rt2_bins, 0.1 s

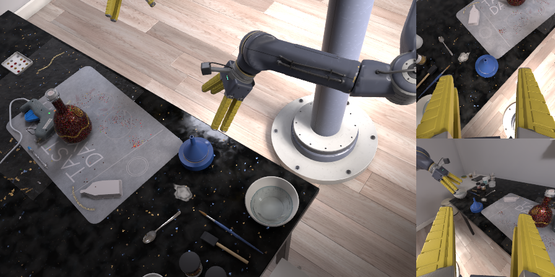R 560 -490 1051, 64 72 -26, 68 -69 -25, 110. L 682 -76 968, 45 -39 -81, -66 -75 0, 110. Camera 1168 433 1888, -37 -42 -83, -61 78 -12

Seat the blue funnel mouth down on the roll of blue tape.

1 128 128 128 128 128 128 0 128 128 128 128 128 128 1
